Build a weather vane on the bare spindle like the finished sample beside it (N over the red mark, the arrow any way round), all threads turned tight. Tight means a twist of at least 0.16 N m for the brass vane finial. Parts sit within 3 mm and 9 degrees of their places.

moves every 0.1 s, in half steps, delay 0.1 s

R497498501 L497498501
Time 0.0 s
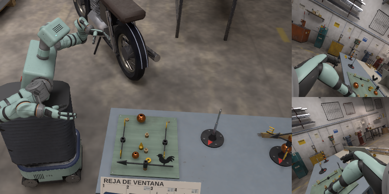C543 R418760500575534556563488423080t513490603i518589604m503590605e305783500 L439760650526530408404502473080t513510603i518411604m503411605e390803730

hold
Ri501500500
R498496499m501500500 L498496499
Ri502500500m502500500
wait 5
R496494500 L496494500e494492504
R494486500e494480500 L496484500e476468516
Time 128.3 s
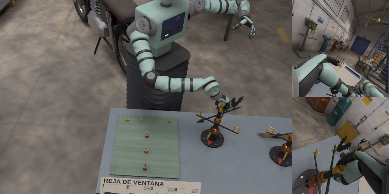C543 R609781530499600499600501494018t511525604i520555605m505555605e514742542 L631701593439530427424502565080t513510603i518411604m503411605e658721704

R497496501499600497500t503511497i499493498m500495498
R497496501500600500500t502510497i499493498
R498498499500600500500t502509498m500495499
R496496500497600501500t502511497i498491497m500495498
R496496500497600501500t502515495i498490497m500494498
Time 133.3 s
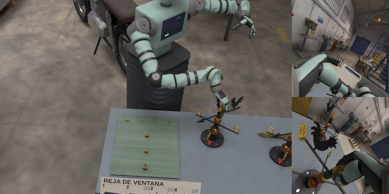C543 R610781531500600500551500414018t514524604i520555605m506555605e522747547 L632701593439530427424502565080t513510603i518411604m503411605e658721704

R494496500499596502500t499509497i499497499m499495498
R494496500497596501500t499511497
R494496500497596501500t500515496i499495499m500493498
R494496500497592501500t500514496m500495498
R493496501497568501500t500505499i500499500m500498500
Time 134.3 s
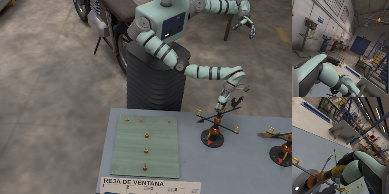C543 R609781531500600500430500428024t514520605i520557605m505556605e555743572 L631701593439530427424502565080t513510603i518411604m503411605e658721704

R496496500500498500500i500501500
R496496500500486500500i500499500
R496496500500468500500i500499500
R496496498501440498500i500501500m500501500
R496496498501416498500
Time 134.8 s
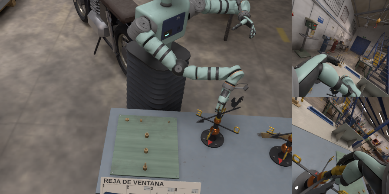C543 R609781530500600500440500420027t514519605i520558605m505558605e552746570 L632701593439530427424502565080t513510603i518411604m503411605e658721704

R495498502500404500500
R495500502502402501500
R497498501502402501500t499500500
R498496499502402501500i500501500m500501500
R498498499503400499500
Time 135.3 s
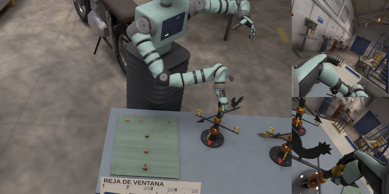C543 R609781530500600499523499403028t513519605i520559605m505559605e530751554 L631701593439530427424502565080t513510603i518411604m503411605e658721704

R497496501503400499500
R498494499503402499500
R498496499503402497500
R498496499503402497500
R499494497503402497500
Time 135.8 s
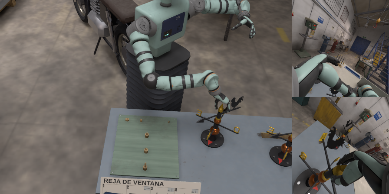C543 R609782531498600499593501462029t513518605i520560605m505560605e515747544 L631701593439530427424502565080t513510603i518411604m503411605e658721704

R499494497501402498500
R500494500501402498500
R500494500503404499500
R499494502503408499500t500503500i500499500m500498500
R498496504501430498500t500506500i500496500m500495500
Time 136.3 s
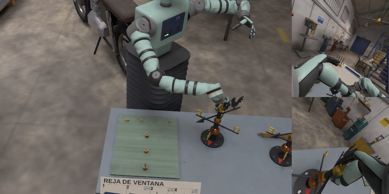C543 R609782530499600500585501553029t513518605i520560605m505560605e525741545 L631701592439530427424502565080t513510603i518411604m503411605e658721704

R498496504500460500500
R497494501499494502500t500502500i500496500m500495500
R497494501497524501500t500500499i500496500m500495500
R496496500497558501500m501500500
R496498500500586500500t500502499i500501500m500499499
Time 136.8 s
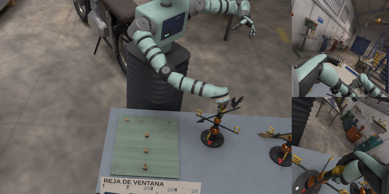C543 R610781531500600500568500573022t513521605i520555605m505555606e533737548 L632701593439530427424502565080t513510603i518411604m503411605e658721704

R494498498501596498500t501516497i499496499m500493497
R496498498501596498500t502528490i498489496m499486494
R496498498501596498500t504534484i498483493m499481491e460510492
R498498499501596498500t503532485
R498498499498596499500i497483494m498480491
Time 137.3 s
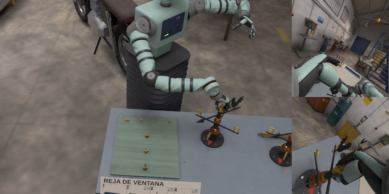C543 R609781531499600500600501494017t514525604i520554605m506556605e515743543 L631701593439530427424502565080t513510603i518411604m503411605e657721704

R496498500498596499500i497484494
R496498498501596498500
R496498498501598498500
R496496498500598500500m503485493
R496496498499596502500
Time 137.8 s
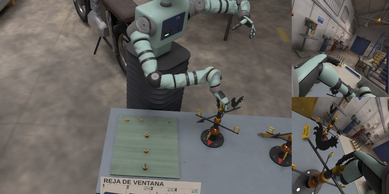C543 R609781531500600501555500417015t515525604i522554605m501551604e521746546 L631701593439530427424502565080t513510603i518411604m503411605e658721704

R496496498499596502500t501532484i496483493m503486493
R496498498500594500500
R494498498498584499500
R492496499497572501500t509532485i495486494m501482491
R489496500500560500500
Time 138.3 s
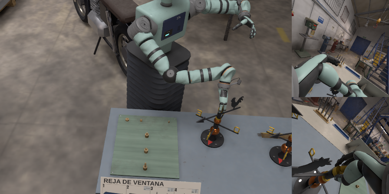C543 R610782531500600500471500404014t505526603i523551604m504555606e542748561 L632701593439530427424502565080t513510603i518411604m503411605e658721704

R491496501500552500500t514532485
R493496501500542500500t516532485
R492496503500532500500e532480531
R492496503500518500500t519532484i496487495
hold
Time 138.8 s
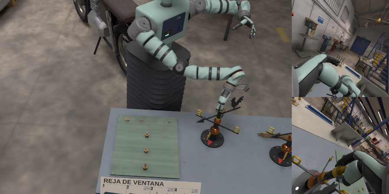C543 R610782530500600500432500426013t502526603i522550604m506554605e554743571 L632701593439530427424502565080t513510603i518411604m503411605e658721704

Rt520533483
Rt521532484i496485494
Rt514525490i496488495m499487494
Rt505509498i498496498m500496498
Rt499500500i499500500m500501500
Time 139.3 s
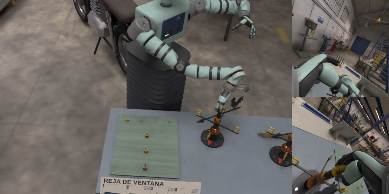C543 R609782530499600499431499428013t504526603i522552604m505553605e555743572 L631701593439530427424502565080t513510603i518411604m503411605e658721704

Rt500499500i500501500m501502500
R495496502t500499500i500501500m500502500
Rt501498500i500502500m500503500
Rt502494500i500506500m500506500
Rt507492501i499509500m500506500
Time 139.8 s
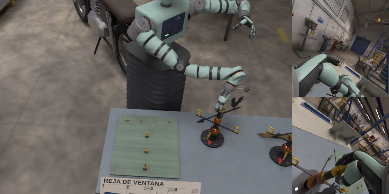C543 R609782530500600500431499428019t502523603i522554605m505556605e555743572 L631701593439530427424502565080t513510603i518411604m503411605e658721704

Rt508494501i498508500
Rt507498501i498502501
hold
hold
Rt501501500
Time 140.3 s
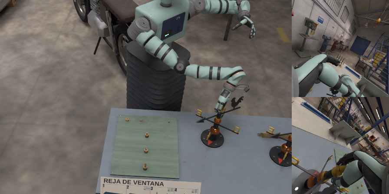C543 R609781530500600500430500428032t511517604i520562606m505562605e555742572 L631701593439530427424502565080t513510603i518411604m503411605e658721704

hold
R493496501
Rt501500500
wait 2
R497476503t500495500i500506500m500505500
R497454501
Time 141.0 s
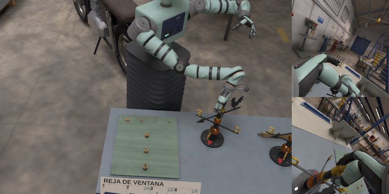C543 R609781530500600500430500428031t513517604i520561606m505562605e555743572 L631701593439530427424502565080t513510603i518411604m503411605e658721704

R496440500
R492430499499498497500
R478438486495490491500
R462452473489482485500
R451468462486478481500
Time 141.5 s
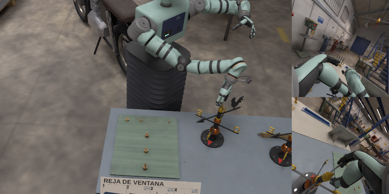C543 R608766529504600499433502426041t512513604i520567606m505567605e557745578 L632701593439530427424502565080t513510603i518411604m503411605e658721704

R448480459487476479500e437556465
R450486459487476479500e430548460
R453484458485476479500e421538449
R452484460485474479500e411530443
R454486461487476479500e407520443
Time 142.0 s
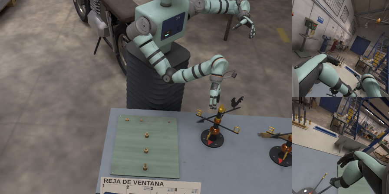C543 R596760517525596489452503413041t512513604i520567606m505567605e539760568 L631701593439530427424502565080t513510603i518411604m503411605e658721704

R459488468490480483500e420510453
R469490476495484487500e439504465
R482492486497492492500
hold
hold
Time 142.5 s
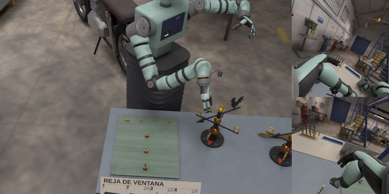C543 R587758509540591486467500405042t512513604i520567606m505567605e520763558 L631701593439530427424502565080t513510603i518411604m503411605e658721704

hold
hold
hold
hold
hold
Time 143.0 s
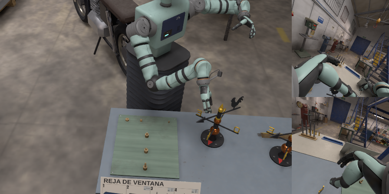C543 R587758510540590486467500406042t512513604i520567606m505567605e520763558 L631701593439530427424502565080t513510603i518411604m503411605e658721704

R497498501
hold
hold
hold
hold
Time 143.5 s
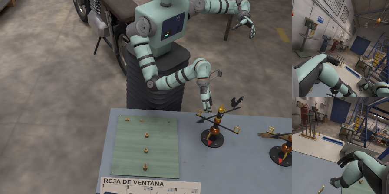C543 R587758510540590486467500406042t512513604i520567606m505567605e520763558 L631701593439530427424502565080t513510603i518411604m503411605e658721704

hold
hold
hold
hold
hold
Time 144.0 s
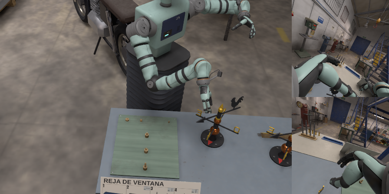C543 R587758509540590486467500406042t512513604i520567606m505567605e520763558 L631701593439530427424502565080t513510603i518411604m503411605e658721704

done
